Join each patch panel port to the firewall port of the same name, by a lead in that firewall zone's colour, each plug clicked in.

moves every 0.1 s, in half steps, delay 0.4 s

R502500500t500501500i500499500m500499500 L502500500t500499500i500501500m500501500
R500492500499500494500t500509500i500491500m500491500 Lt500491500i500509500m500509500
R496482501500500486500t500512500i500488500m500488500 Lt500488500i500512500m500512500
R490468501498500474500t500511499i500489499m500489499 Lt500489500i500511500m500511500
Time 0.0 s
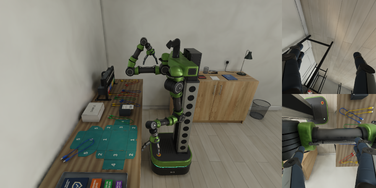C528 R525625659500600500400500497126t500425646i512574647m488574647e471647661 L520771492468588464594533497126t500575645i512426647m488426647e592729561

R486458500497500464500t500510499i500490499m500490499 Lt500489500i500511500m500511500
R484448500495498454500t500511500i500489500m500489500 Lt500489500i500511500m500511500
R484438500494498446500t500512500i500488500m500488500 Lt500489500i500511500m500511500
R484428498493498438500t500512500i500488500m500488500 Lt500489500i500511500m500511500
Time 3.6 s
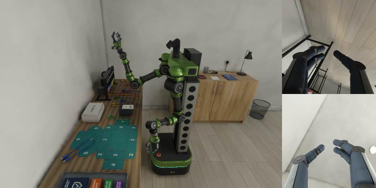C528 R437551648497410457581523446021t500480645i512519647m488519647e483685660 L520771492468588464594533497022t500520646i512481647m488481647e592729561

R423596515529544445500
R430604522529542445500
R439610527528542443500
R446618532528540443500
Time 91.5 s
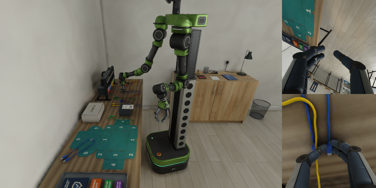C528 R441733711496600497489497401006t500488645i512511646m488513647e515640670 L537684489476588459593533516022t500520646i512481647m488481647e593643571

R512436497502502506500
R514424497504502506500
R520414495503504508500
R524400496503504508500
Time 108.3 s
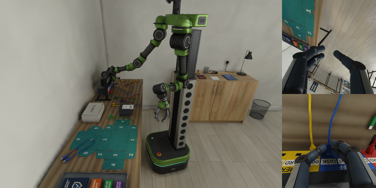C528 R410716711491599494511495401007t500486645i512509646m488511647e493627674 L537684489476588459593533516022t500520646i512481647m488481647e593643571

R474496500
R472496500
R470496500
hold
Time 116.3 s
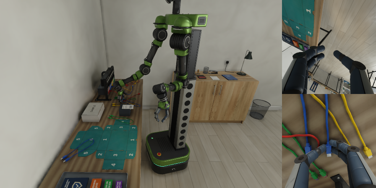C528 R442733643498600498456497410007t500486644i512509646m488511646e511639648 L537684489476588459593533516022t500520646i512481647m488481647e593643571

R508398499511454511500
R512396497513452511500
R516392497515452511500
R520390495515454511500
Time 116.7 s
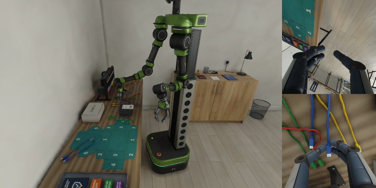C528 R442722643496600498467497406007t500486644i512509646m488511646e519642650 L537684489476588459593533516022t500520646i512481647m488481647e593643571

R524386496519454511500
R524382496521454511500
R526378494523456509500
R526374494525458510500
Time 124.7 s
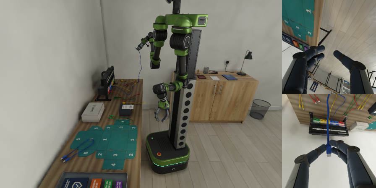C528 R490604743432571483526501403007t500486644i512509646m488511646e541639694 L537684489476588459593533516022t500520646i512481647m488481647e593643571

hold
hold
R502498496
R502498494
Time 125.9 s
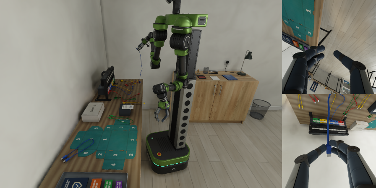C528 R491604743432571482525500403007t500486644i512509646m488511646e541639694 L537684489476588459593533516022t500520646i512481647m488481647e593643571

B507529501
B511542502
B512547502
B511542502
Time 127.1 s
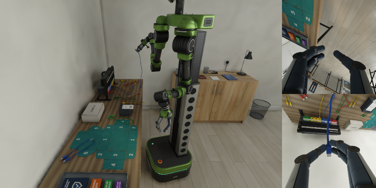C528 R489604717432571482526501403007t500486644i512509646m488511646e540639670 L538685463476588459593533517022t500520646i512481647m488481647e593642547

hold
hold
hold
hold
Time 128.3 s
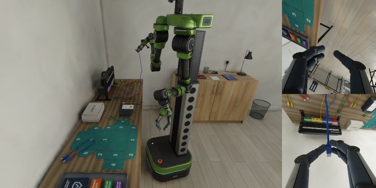C528 R490604719432571482526500403007t500486644i512509646m488511646e540639671 L538684465476588459593533517022t500520646i512481647m488481647e592643548

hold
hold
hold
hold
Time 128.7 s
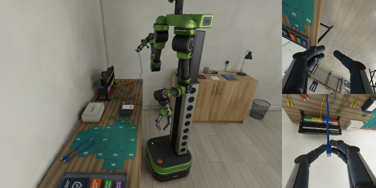C528 R490604719432571482526500403007t500486644i512509646m488511646e540639671 L538684465476588458593533517022t500520646i512481647m488481647e593643548

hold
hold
R488510493498502500500t500512496
R473524488496502498500t500510496i500492496m500490496
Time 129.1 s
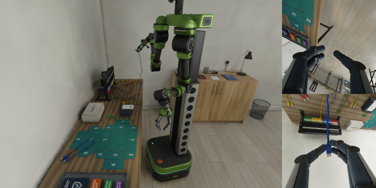C528 R490604719432571482526500403007t500486644i512509646m488511646e540639671 L538684465476588458593533517022t500520646i512481647m488481647e593643548

R453544483492504495500t500509497i500492497
R435560477491506491500i500493497m500491497
R420576472489508489500t500508497
R410584468489508485500i500494497m500492497
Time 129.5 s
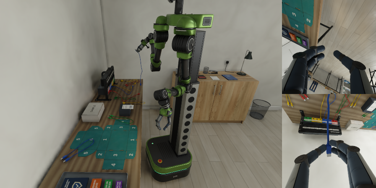C528 R489605719432571482526500403007t500486644i512509646m488511646e540639670 L538684465476588458593533517022t500520646i512481647m488481647e593643548

R404590465491508481500
R404592465495506480500t500507497
R404594467500504478500
R404596469502502476500i500494498
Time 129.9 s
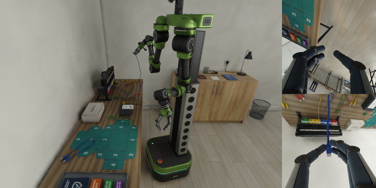C528 R480613716434572480523494403007t500486645i512509646m488511647e537642663 L538684465476588458593533517022t500520646i512481647m488481647e593643548

R406596471506500472500
R406598471508498472500
R406598473514496471500
R406598473516494471500
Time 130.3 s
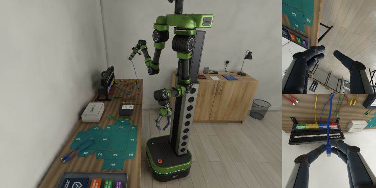C528 R465628711441578479519488403007t500486644i512509646m488511647e534643655 L538684465476588458593533517022t500520646i512481647m488481647e593643548

R408600474518492471500
R412602474520492471500
R422610475518496473500
R431614477516500477500
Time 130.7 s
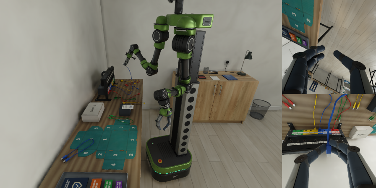C528 R450644707454587481518488402007t500486644i512509646m488511647e529643652 L537684465476588458593533517022t500520646i512481647m488481647e593643548

R447622482511506481500
R459628485507512484500
R471632490505516486500
R475634490503516486500
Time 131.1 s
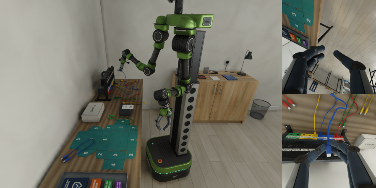C528 R435661703470595489520495402007t500486644i512509646m488511647e522642650 L537684465476588459593533517022t500520646i512481647m488481647e593643548

R476632492503516488500
R474628492505514488500
R474616494505510490500
R472600496505508492500
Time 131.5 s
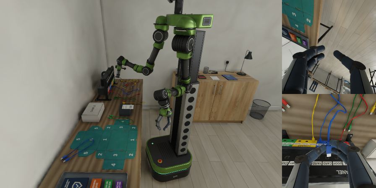C528 R427682701480598495515498401007t500486644i512509646m488511647e518641649 L537684465476588459593533517022t500520646i512481647m488481647e593643548

R476582498504506494500
R478564498502504496500
R486540497
hold
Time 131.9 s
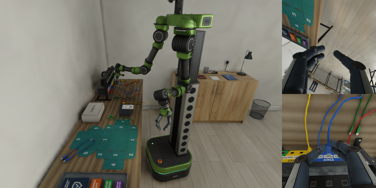C528 R423703700486599498507499400007t500486644i512509646m488511647e511638650 L537684465476588459593533517022t500520646i512481647m488481647e593643548

hold
hold
hold
hold
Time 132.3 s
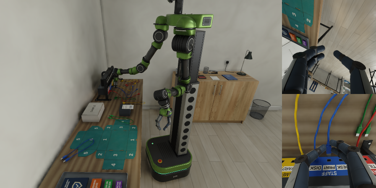C528 R419715700489599499504500400007t500486644i512509646m488511647e503634652 L537684465476588459593533517022t500520646i512481647m488481647e593643548

hold
hold
hold
R504498502
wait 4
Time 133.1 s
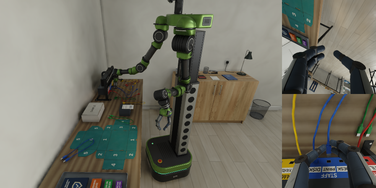C528 R419716700489599499504500400007t500486644i512509646m488511647e502633652 L537684465476588458593533517022t500520646i512481647m488481647e593643548

R502496498 L502502498
Re500508498 L502508498e500508500
Re504520498 L502518498e500518500
R502496500e506534496 L502528500e500530500
Re508544497 L502536500e500540500
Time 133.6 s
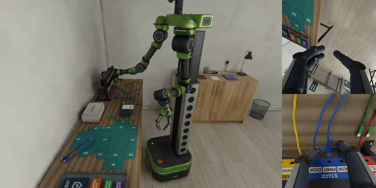C528 R419716700489599499504500400007t500486644i512509646m488511647e502633653 L537684465476588458593533517022t500520646i512481647m488481647e593643548

Re508552495 L502542500e500546500
Re508556495 L502548498e500550500
Re508556497 L502550498e500552500
R502498498e506554496 L502550498e500552500
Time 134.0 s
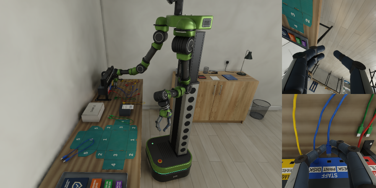C528 R419716700489599499504500400007t500486644i512509646m488511647e503636652 L537687465476588458593533517022t500520646i512481647m488481647e593645548

Re504550496 L502544500e500548500
Re502542498 L502538500e500540500
Re500532498 L502530500e500532500
L502520498e500520500
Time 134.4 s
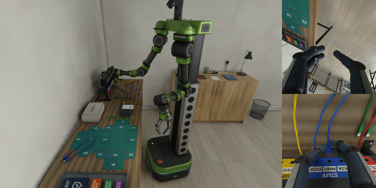C528 R419715700489599499504500400007t500486644i512509646m488511647e505644652 L537695465476588458593533517022t500520646i512481647m488481647e593652548

hold
hold
hold
R502500500
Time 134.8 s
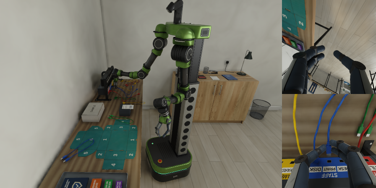C528 R419715700489599499504500400007t500486644i512509646m488511647e505652651 L537701465476588458593533517022t500520646i512481647m488481647e593659548

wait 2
R492500499494498496500
R484502501486498493500
R474502504479498491500
R474504504477498490500 L502500500
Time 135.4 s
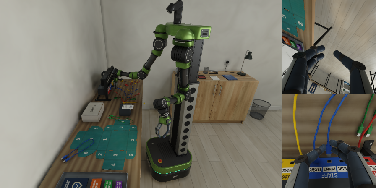C528 R419716700489599499504500400007t500486644i512509646m488511647e505653651 L537702465476588458593533517022t500520646i512481647m488481647e593660548

hold
R492498501
hold
L504500498
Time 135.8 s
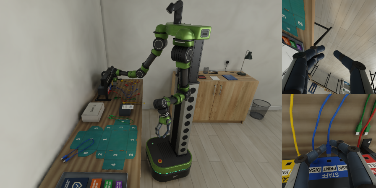C528 R416716701493599492505492400007t500486644i512509646m488511647e501650654 L537702465476588459593533517022t500520646i512481647m488481647e593660548

hold
hold
hold
R494498498
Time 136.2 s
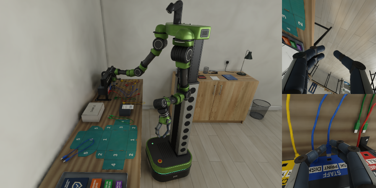C528 R414716701495599487505487401007t500486644i512509646m488511647e496646657 L537702465476588458593533517022t500520646i512481647m488481647e593660548

R486498497502498498500
R484496497
R486498497
R488496499502500498500
R490498499
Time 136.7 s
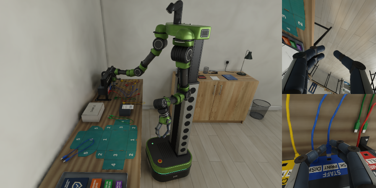C528 R414716701495599487505487401007t500486644i512509646m488511647e496646657 L537702465476588458593533517022t500520646i512481647m488481647e593660548

R490496499502500504500
R492498499499500508500
R492498499499500510500
R490496499499500508500
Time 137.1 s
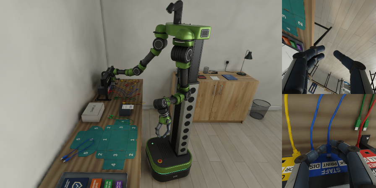C528 R411716701497599488506488401007t500486644i512509646m488511647e493644657 L537702465476588458593533517022t500520646i512481647m488481647e593660548

R490496499502500506500
R488496499
hold
R492496499500500502500
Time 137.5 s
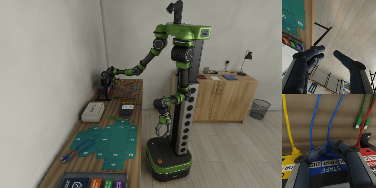C528 R410717701494599488506488401007t500486644i512509646m488511647e493643657 L538702465476588458593533517022t500520646i512481647m488481647e593660548

hold
R494496500
hold
hold
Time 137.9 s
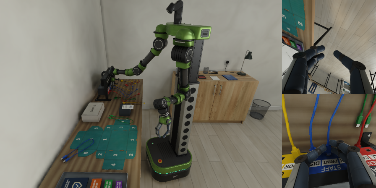C528 R409717701492599488506489401007t500486644i512509646m488511647e493643657 L538702465476588459593533517022t500520646i512481647m488481647e593660548

R490496499502500506500t500510496i500492496m500490496
R488498499501500510500t500511496i500491496m500489496
R484498499501500512500
R482498499
R478498498
R474496498
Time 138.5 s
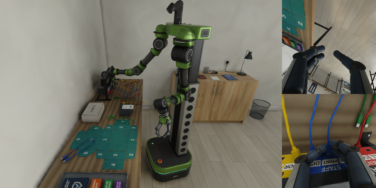C528 R409717701492599488506488401007t500486644i512509646m488511647e493643657 L538702465476588459593533517022t500520646i512481647m488481647e593660548

R472496500
R470496500
hold
hold
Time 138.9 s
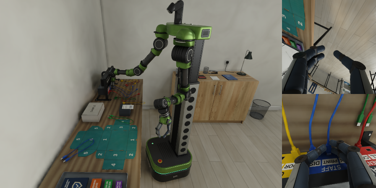C528 R409717701488599488507489401007t500486644i512509646m488511647e494644657 L538702465476588459593533517022t500520646i512481647m488481647e593660548

hold
hold
hold
hold
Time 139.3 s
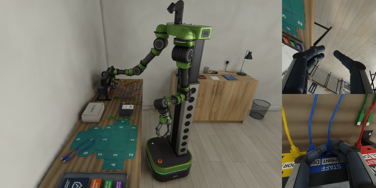C528 R408717701489599488507489401007t500486644i512510646m488511647e492643658 L538702465476588459593533517022t500520646i512481647m488481647e593660548

R490498499
R500498498
Rt500506498i500495498m500494497
R500498498500500502500t500499500i500503500m500502499
Rt500494501i500508501m500507500
